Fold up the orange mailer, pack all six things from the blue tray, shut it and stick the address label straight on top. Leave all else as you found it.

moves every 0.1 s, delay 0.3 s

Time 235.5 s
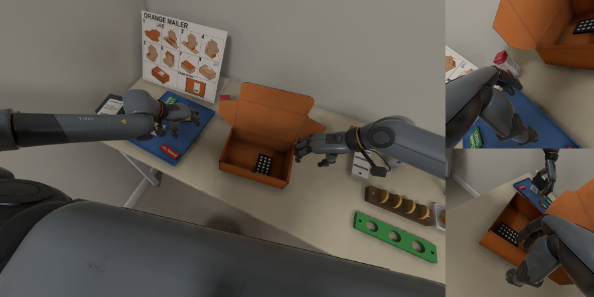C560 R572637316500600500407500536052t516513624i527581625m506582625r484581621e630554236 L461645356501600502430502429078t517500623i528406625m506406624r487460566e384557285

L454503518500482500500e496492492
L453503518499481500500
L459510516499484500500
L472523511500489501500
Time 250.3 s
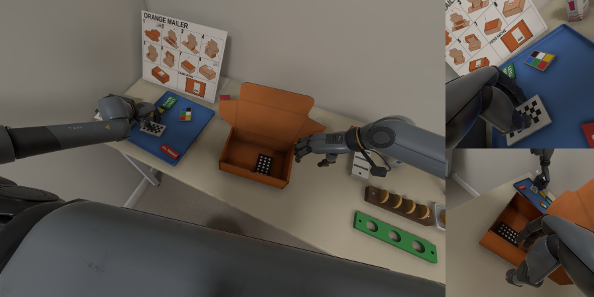C560 R572637316500600500407500536052t516513624i527581625m506582625r484581621e630554236 L429659370500600500468500405021t517475624i525438625m506436625r487460566e383564280

Lt500495500i499505500m500505500
Lt500495500i499506500m500505500
Lt500495500m500505500
Lt500495500m500505500
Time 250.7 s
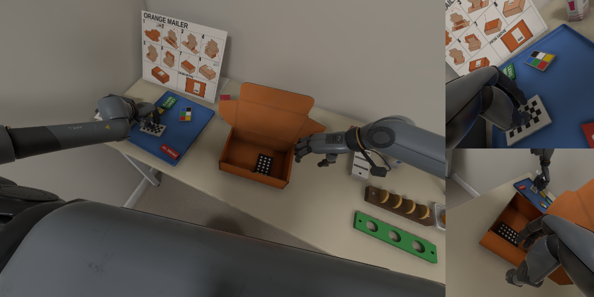C560 R572637316500600500407500536052t516513624i527581625m506581625r484581621e630554236 L429659370500600500468500405009t517469624i524444625m506442625r487460566e383564280

Lt500503500i501490500m500492500
L499499500t500510500i502484500m500486499
L498500500t500516500i502480500m500485499
L498500499t500518500i502481500m500481500
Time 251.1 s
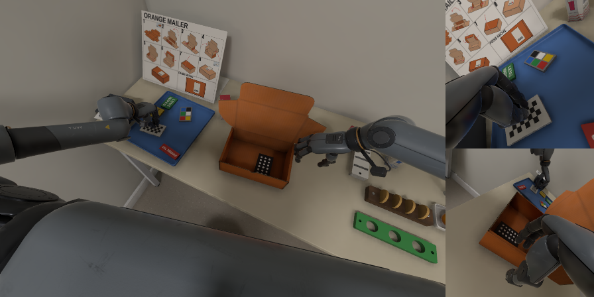C560 R572637316500600500407500536052t516513624i527581625m506582625r484581621e630554236 L429659370500600500468500405002t517465624i524447625m506446625r487460566e383564280

L498500499t500518500i502482500m500481501
L498499500500501500500t500518500i502482500m500480501
Lt500513500i501487500m500486500
L499500500
